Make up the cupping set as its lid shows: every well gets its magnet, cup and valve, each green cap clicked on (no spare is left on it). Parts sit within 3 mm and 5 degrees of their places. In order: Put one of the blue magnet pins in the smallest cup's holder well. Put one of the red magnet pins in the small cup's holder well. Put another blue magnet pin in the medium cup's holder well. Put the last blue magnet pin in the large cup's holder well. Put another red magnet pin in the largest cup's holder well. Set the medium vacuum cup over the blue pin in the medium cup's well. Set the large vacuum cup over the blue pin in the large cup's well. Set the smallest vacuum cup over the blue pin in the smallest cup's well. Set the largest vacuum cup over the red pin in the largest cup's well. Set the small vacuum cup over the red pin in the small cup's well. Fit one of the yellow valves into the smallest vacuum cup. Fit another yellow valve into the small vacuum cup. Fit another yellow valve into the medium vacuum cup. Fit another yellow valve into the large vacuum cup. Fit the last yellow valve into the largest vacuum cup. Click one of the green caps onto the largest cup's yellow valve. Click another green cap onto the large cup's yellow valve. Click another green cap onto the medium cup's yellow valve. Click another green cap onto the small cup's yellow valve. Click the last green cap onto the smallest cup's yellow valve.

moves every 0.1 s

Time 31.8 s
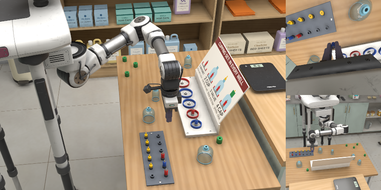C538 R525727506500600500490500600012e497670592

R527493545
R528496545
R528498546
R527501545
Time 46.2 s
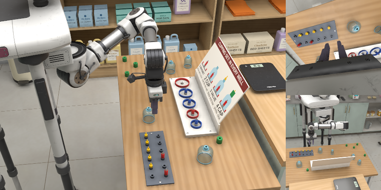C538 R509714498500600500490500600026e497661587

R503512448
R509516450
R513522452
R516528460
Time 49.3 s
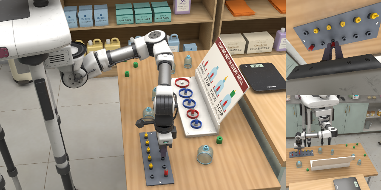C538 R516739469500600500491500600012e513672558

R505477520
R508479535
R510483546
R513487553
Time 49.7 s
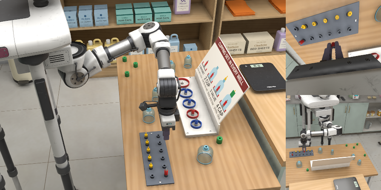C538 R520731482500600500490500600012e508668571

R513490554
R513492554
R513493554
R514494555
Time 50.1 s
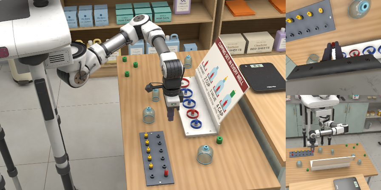C538 R526726507500600500490500600012e498668590

R513495555
R513496554
R513497554
R514498555
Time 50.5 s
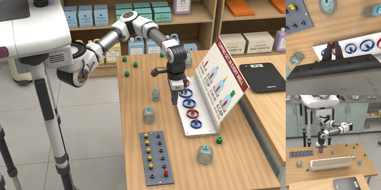C538 R531725530500600500491500600012e485670605

R514499555
R513500555
R513500554
R513501555
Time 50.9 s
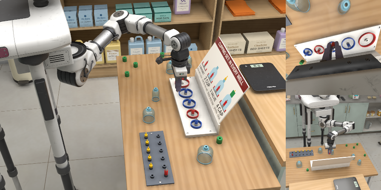C538 R537725553500600499491500600012e474674615

R514503555
R514505554
R513507553
R512511551
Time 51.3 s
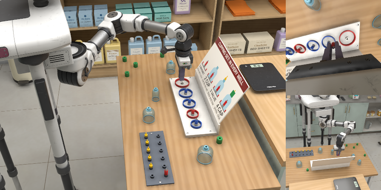C538 R542727575499600499491500600012e466677620

R511514546
R508515532
R504515518
R502510507
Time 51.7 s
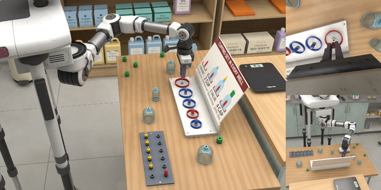C538 R545733587499600500491500600012e462681622

hold
hold
R500500499
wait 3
R500505500
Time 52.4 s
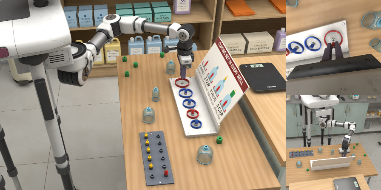C538 R545734587500600500491500600012e462681622

R499510500
R499512500
R500511500
R500509499
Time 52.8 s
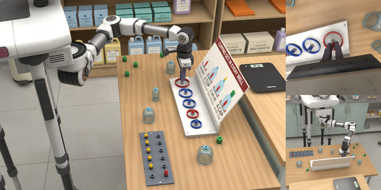C538 R545738587500600500490500600012e462683622

R500508499
hold
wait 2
R500501500500500500510
hold
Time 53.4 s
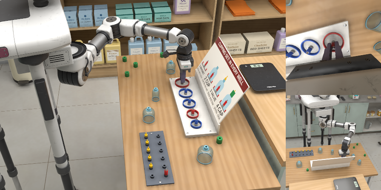C538 R545740587500600500490500600012e462684622

hold
hold
hold
hold
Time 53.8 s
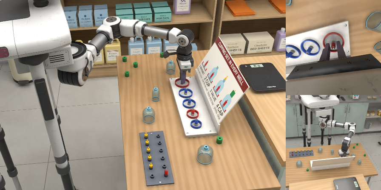C538 R545740587500600500490500600022e462684622

R500495500
R500488500
R499477503500500500508
R497465508500499500500
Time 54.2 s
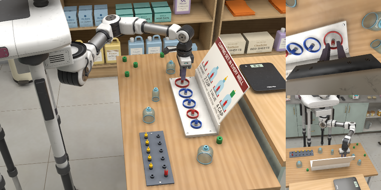C538 R545734587500600500490500600022e462682622

R493459519500498500500
R488463530500497500500
R484474541500496500500
R482486547500496500500
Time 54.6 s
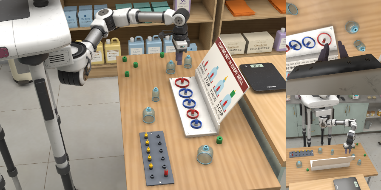C538 R540720601500600500486500599030e455675624

R483498547500496500500
R484510544500497500500
R487516534500498500500
R492518521
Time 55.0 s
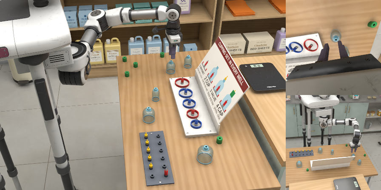C538 R534724617500600499482501598030e445678627

R497514509
hold
R500502501
R500500500
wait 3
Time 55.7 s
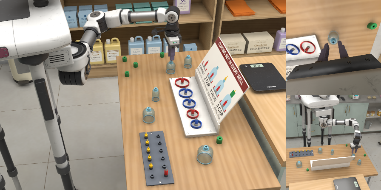C538 R533727619500600500482500598030e444679627

R500507500
R500514500
R500517500
R500513500
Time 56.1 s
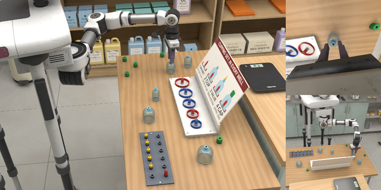C538 R533731619500600500482500598030e444682627

R500507500
R500503500
hold
R500500500500500500481
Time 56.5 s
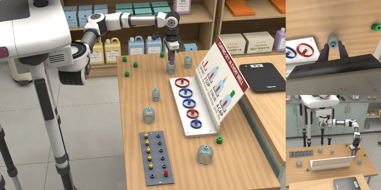C538 R533733619500600500482500598030e444683628

hold
hold
hold
hold
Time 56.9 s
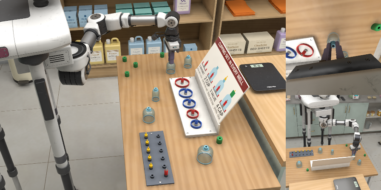C538 R533733619500600500482500598015e444683628

hold
R500496499
R500489499
R502478492
R504469481
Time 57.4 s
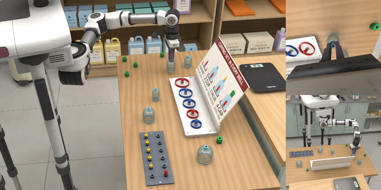C538 R533729618500600500482500598015e444680627

R507466468500501500500
R509470459500502500500
R511477452500502500500
R511482449500502500500
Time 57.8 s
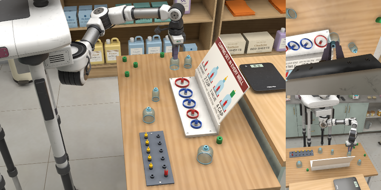C538 R537716602500600500484500599015e451673624

R512485448500502500500
R512488448500503500500
R512492447
R512494447499502500500
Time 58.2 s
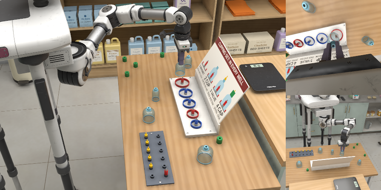C538 R542711580500600501487499599015e462669619

R512496446499502500500
R512499447499502500500
R511504448500502500500
R511510452e529497480
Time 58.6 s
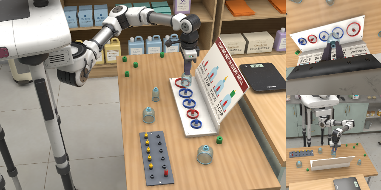C538 R546710560500600500489500599015e476667611

R509514463500501500500e523501484
R505516477e514504491
R502513489
R501506497
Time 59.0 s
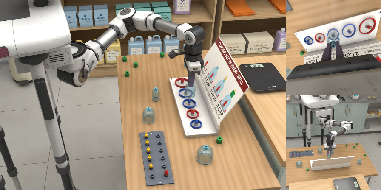C538 R549717547500600500491500600015e482667606

hold
hold
R500500500
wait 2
R500506500
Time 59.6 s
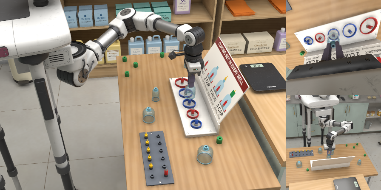C538 R549717547500600500491500600015e483668607

R500512500
R500519500
R500522500
R500519500
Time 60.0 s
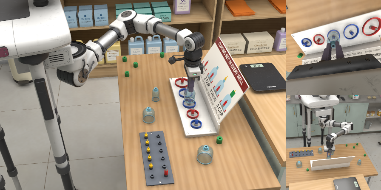C538 R549724547500600500491500600015e483671607

R500514500
R500510499
R500508500
hold
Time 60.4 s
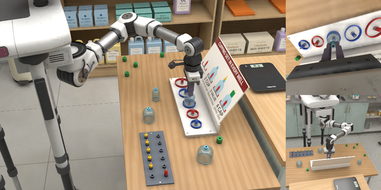C538 R549729546500600500491500600015e483673608

R500501500
hold
hold
R500500500500500500510
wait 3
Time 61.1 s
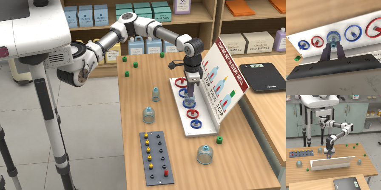C538 R549729546500600500491500600020e483673608

hold
hold
R500497500
R500491500
R492484497500500500505
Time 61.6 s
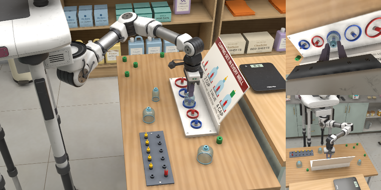C538 R549728546500600500491500600025e483673608

R480480491
R467481485
R458485481
R454490479
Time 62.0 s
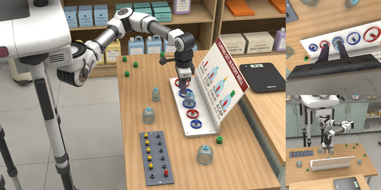C538 R537720541501600500491500600030e479668610

R453494479
R452497479
R452501479
R454507479
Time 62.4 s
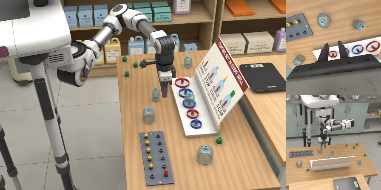C538 R517719532501600500491500600030e474665611

R458513481
R469517486
R482518492e501501500
R492514496
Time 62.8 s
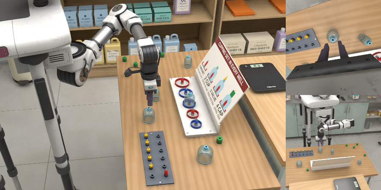C538 R504725526501600500491500600030e474665611

hold
R500502500
hold
hold
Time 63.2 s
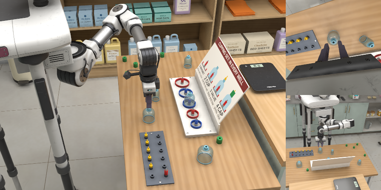C538 R504727526500600500491500600030e474665612

hold
R500507500
R500514501
R500516501
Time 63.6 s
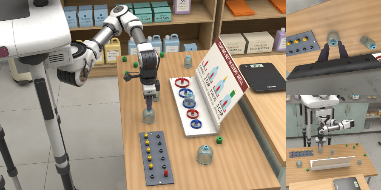C538 R504730526500600500491500600030e475666612

R500513500
R500508500
R500503500
hold
R500500500500500500481
hold
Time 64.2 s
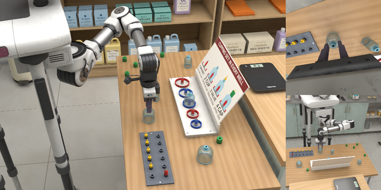C538 R504733526500600500491500600030e475668612

R500500500
hold
hold
hold
R500499500
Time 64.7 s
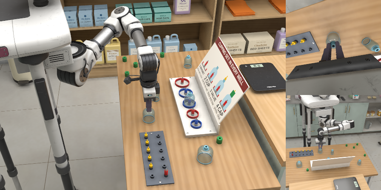C538 R504733526500600500491500600015e475668612

R500493500
R502485502
R509474508
R517467515
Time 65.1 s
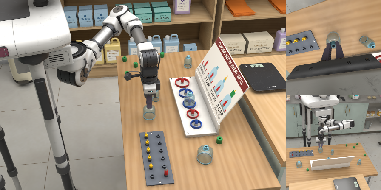C538 R505727528500600500491500600015e474666612

R525467523
R531472528
R535478532
R537483534
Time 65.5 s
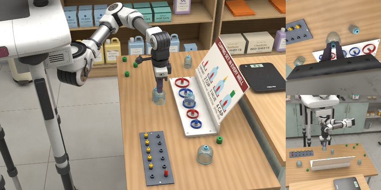C538 R517715539500600500491500600015e469665615

R538488535
R538491535
R539495535
R539499535
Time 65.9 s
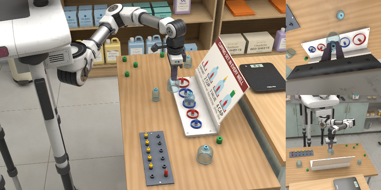C538 R533711553500600500491500600015e469667615

R537505533
R532511529
R522515519
R512515510
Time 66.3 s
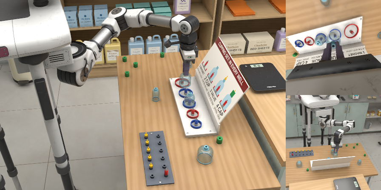C538 R546715565499600500491500600015e472670615

R505510503
hold
R500501500
hold
hold
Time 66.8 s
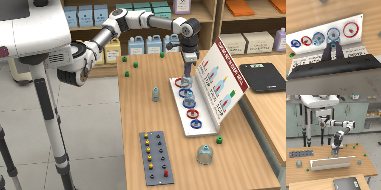C538 R547717566500600500491500600015e473672615

hold
R500505500
R500511500
R500519501
R500522501
